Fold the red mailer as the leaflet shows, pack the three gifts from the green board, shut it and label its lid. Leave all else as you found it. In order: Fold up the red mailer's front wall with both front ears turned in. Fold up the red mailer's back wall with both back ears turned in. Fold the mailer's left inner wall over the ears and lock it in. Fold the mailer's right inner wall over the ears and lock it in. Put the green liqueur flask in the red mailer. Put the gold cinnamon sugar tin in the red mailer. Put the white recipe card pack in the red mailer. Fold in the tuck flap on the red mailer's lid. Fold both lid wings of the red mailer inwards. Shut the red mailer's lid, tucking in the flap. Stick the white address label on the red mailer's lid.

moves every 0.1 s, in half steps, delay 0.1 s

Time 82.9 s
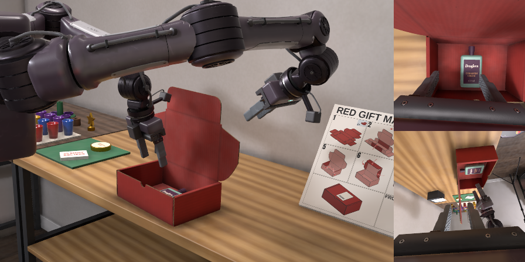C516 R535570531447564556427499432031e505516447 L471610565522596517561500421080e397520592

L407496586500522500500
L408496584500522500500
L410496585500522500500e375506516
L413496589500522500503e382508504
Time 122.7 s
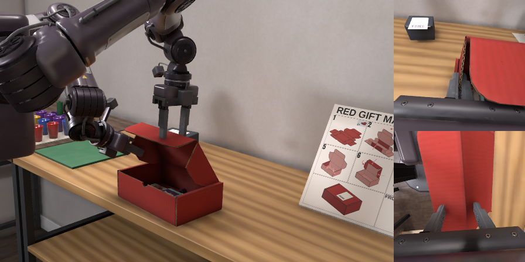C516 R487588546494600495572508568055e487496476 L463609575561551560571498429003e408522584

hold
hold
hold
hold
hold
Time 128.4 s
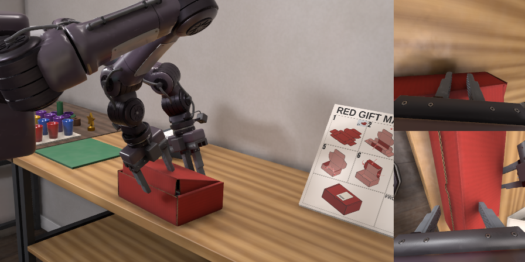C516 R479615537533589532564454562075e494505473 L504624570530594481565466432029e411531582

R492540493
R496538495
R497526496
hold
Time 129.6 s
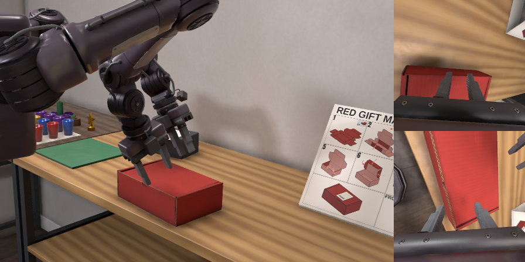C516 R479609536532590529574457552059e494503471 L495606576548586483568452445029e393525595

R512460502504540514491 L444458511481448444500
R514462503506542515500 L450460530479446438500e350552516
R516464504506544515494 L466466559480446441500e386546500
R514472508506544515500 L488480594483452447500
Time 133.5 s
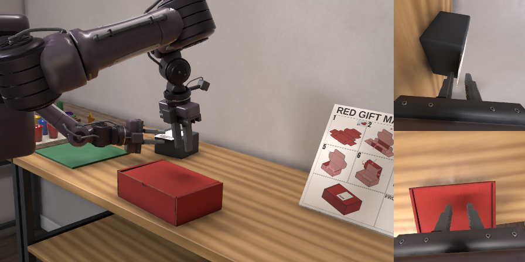C516 R494600558512599512569500428029e494512478 L475618651592511538507401512022e360561598

L499496497500500500478
hold
hold
hold
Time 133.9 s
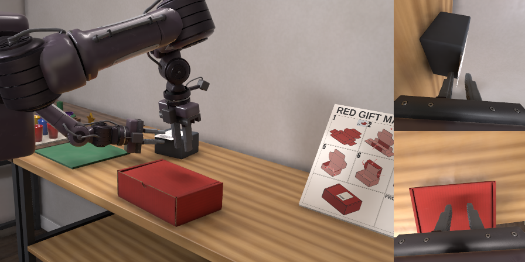C516 R494600558512599512569500428029e494512478 L474619651592511538507401512021e360561598

L499496497
hold
hold
hold
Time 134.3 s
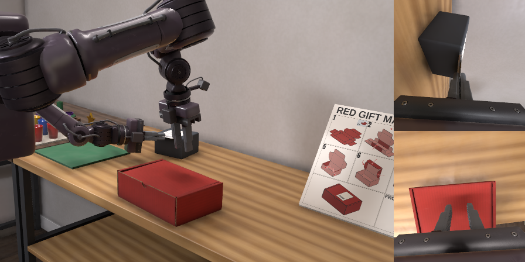C516 R494600558512599512569500428029e494512478 L475618651592511538507401512000e360561598

L499478497
L499452497
L498424495
L499414481
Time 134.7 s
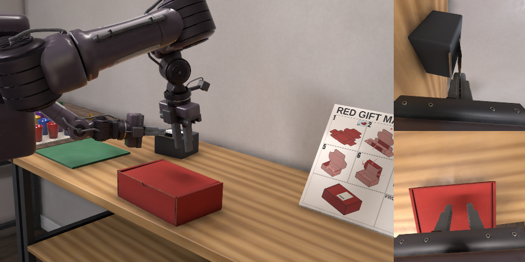C516 R494600558512599512569500428029e494512478 L475612651592512538508401512000e357558599

L502432442500502500500
L506464401500506500500e480480503
L508488381500508500500e488490500
L508498377500510500500e494500499
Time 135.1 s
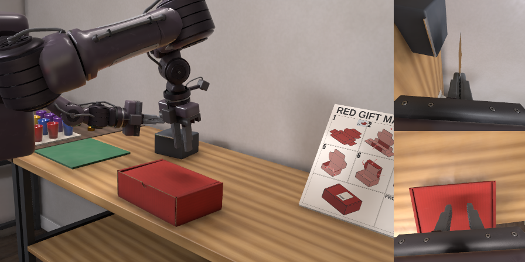C516 R494600558512599512569500428029e494512478 L475600636593512536508401512000e349550600

L508502377500508500500
L506502376501508498500
L507502374501510498500
L507502374500508500500
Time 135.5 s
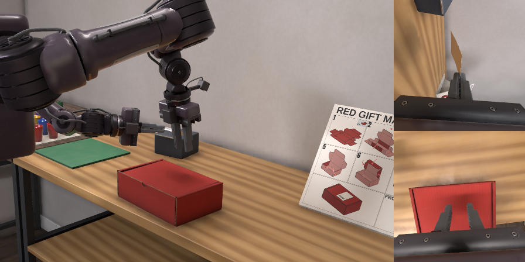C516 R494600558512599512569500428029e494512478 L477601609595512530508401511000e348551600

L507502374500508500500e530520498
L506504376500508500500e538522498
L509502375501508498500
L507504374500510500500
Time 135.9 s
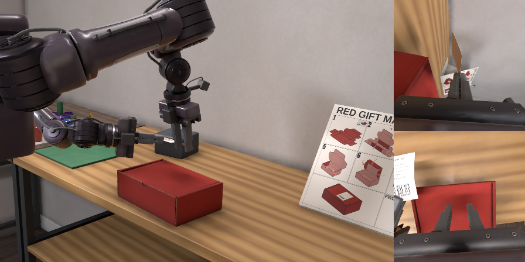C516 R494600558512599512569500428029e494512478 L478602582596512524509401511000e353556599

L506502376500510500500
L505500378501508498500e557546479
L505502382501506498500e560548473
L504502400500506500500e551542473
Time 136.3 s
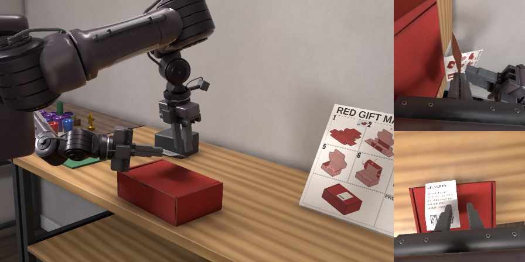C516 R494600558512599512569500428029e494512479 L480602555598511518510401510000e363566596

L502502442
L500500479500502500500
L499498497
hold
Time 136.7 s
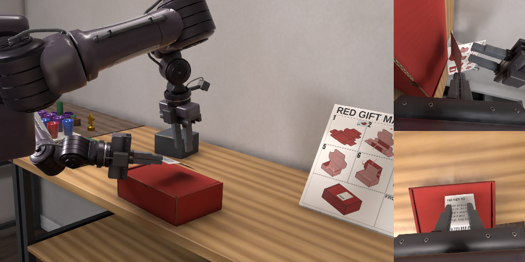C516 R494600558512599512569500428029e494512479 L481603545598512515510401510000e370572592

hold
hold
hold
L498500499
hold
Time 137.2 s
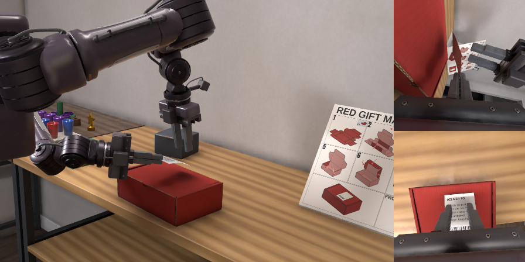C516 R494600558512599512569500428029e494512479 L481603545598512515510401510000e370572592

hold
hold
R499516497 L500514500
R501536498 L500530500
R500550500 L499536497
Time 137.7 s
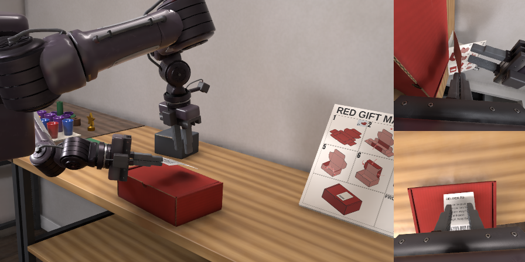C516 R494601558512599512569500428029e494513479 L481604545598512515510401510000e370572592

R502554501 L496534495
R501550498 L493534492
R501542498e496520516 L493532492
R499536497
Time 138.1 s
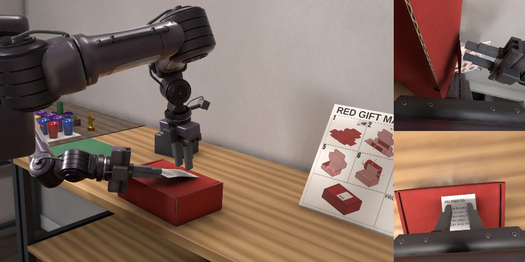C516 R494614558512599512569500428029e495519481 L480613545598512515510401510000e370576589

R496532498 L498502499500500500512
R498520499
L499498497
L499498497
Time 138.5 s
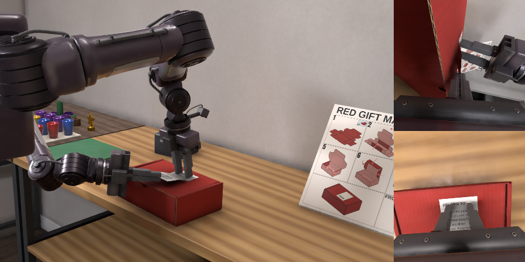C516 R494618558512598512569500428029e495521482 L480614545598512515510401510007e370577588

L496498498
L481496497
L464496494
L456494492e481496506
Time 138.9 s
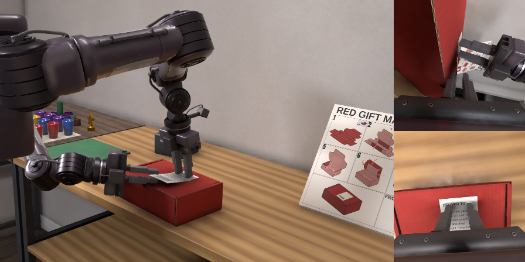C516 R494618558512599512569500428029e495521482 L477614544598512515510401510012e369577589

R497506496 L455492496500500500506
R485490482 L452482513
R469476469 L446472528500500500515
R467480468 L438460539
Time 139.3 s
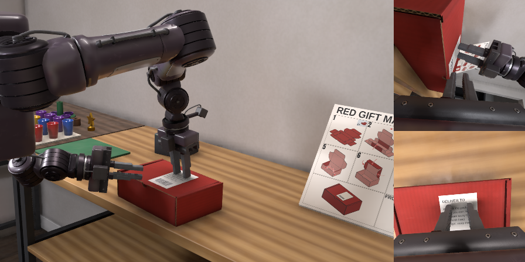C516 R492617556512599512569500428029e495521481 L467611546598512515511401510012e363575591

R471500473 L431458542501500498521
R485518482 L435462540
R495524493 L447468535e422450505
R499516497 L472480519
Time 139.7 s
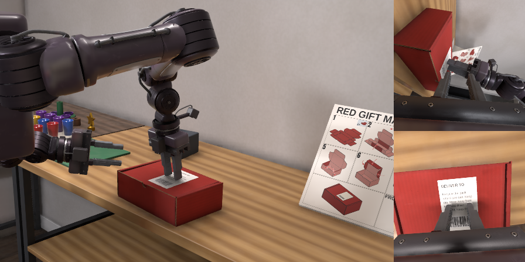C516 R487618552512598512569500428029e497520478 L452603555598512515510401510033e345563596

R496504495
R485488482 L503500499
R470474468
R468480467
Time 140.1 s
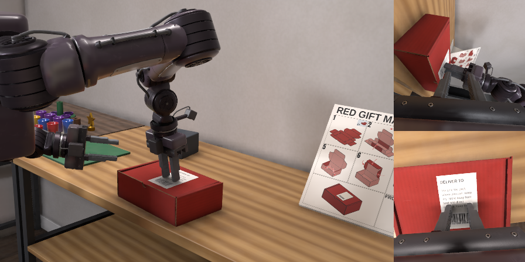C516 R485617550512599512569500428029e497520477 L450602557598512515510401510033e339560595

R471504470
R483520481
R493524492
R499516497
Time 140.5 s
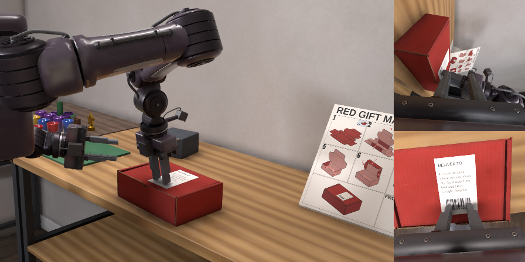C516 R480618545512598512569500428029e499520474 L450601557598511515510401510033e339560595

hold
hold
R508464486500500500504e501474485
R518422471500500500516
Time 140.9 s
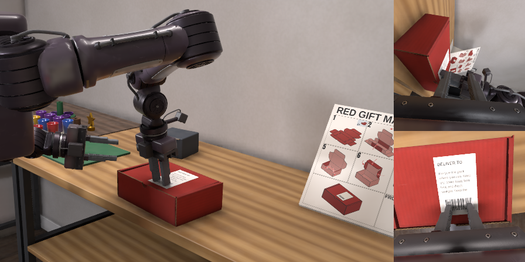C516 R480619545512598512569500428029e499521475 L450601557598511515510401510033e339560595

R535408444
R548418417500500500526
R553428411e506448396
R548438421e496452411
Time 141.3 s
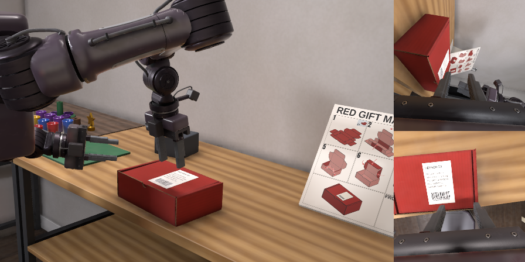C516 R489600531513598512569500428055e502511459 L450601557598511515510401510033e339560595

R527462455
R508488486
hold
hold
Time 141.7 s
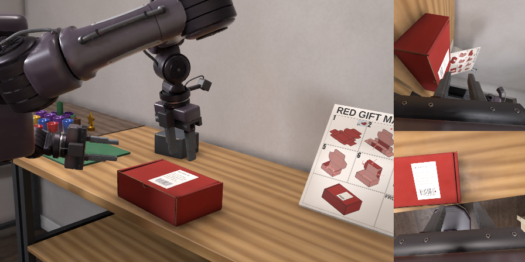C516 R494593523512598512569500428055e502505446 L450602557598511515510401510033e339560595

hold
hold
L497498496
hold
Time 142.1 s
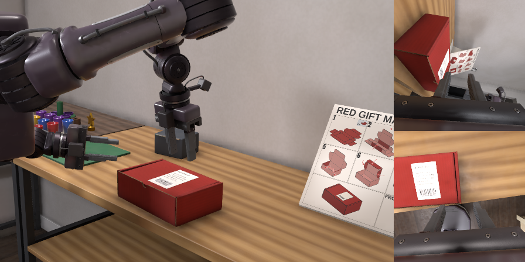C516 R494594523512598512569500428055e502505446 L450601557598511515510401510033e339560595

hold
hold
hold
hold
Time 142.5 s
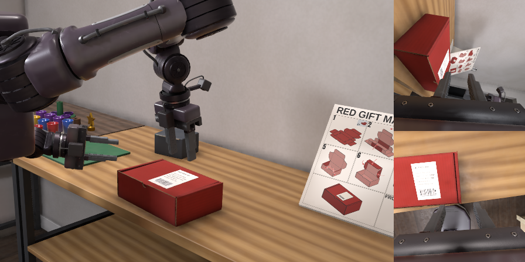C516 R494594524512598512569500428055e502505446 L450601557598511515510401510033e339560595

hold
hold
hold
hold
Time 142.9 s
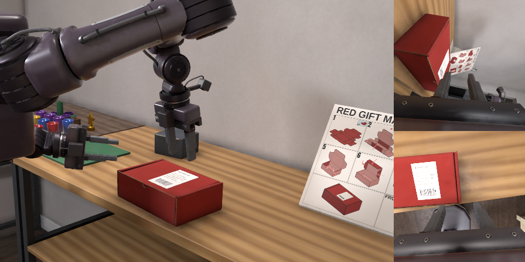C516 R494594523512598512569500428055e502505446 L450601557598511515510401510033e339559595

done
